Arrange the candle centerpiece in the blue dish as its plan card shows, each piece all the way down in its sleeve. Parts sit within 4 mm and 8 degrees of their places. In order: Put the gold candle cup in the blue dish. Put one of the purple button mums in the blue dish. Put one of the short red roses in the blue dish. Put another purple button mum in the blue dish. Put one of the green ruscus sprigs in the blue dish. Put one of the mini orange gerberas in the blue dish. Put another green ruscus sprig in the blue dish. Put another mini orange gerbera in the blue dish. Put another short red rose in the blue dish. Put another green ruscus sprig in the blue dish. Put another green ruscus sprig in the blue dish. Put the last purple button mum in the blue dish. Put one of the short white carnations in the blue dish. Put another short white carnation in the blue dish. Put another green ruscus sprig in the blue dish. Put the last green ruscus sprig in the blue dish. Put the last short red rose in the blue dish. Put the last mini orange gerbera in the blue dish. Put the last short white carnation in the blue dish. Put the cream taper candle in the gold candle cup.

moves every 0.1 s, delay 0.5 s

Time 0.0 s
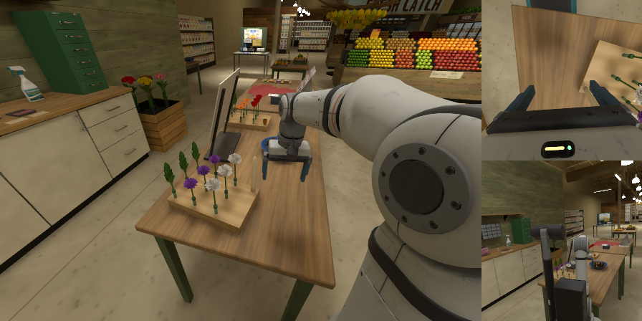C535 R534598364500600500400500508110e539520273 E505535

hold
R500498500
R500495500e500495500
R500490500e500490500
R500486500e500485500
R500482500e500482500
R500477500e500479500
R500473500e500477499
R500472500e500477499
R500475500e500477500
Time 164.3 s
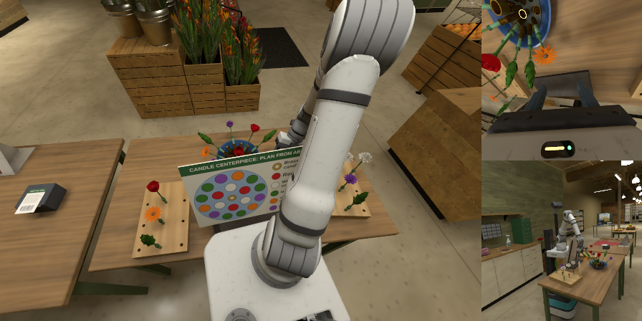C554 R539659363465590476594534493061e544529327 E486554

R560498491501486490500
R561499491501486490500
R560501492500487490500
R560501491500489492500
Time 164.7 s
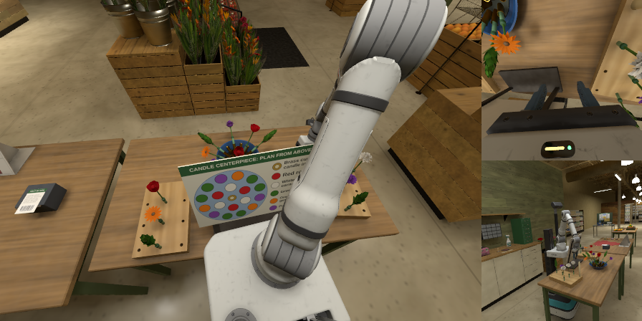C554 R566658359484596476597520514061e550528323 E486554

R556504491500492494500
R551507491500495496500
R539511493
R523513495
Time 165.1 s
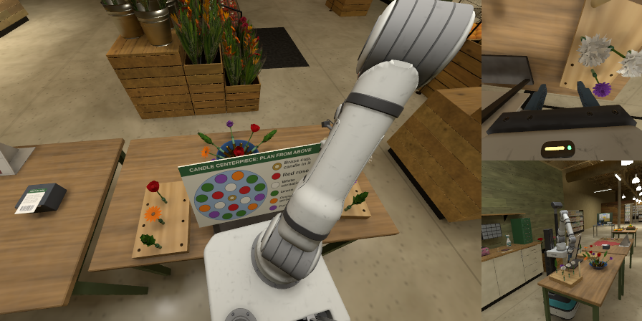C554 R590657355501597476594507532061e556528320 E486554

R509512497
R502508498
R500504500
hold
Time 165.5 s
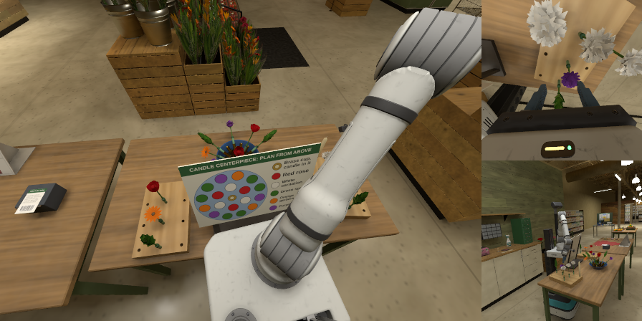C554 R612659352510597476591501541061e565531319 E486554

hold
hold
R501506499
R503512499500500500497
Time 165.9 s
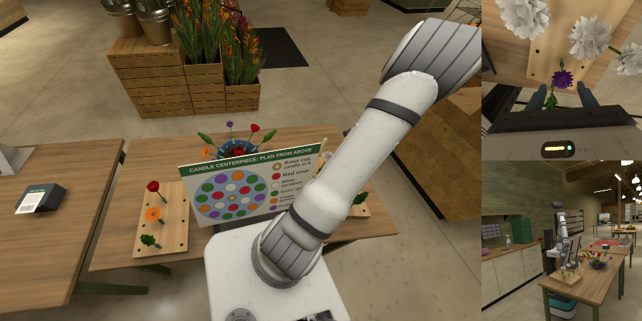C554 R616663350510597476591500541061e570534321 E486554

R503519497
R503520497
R502518496500500499497
R502512497500500499497
R501506498500500500497
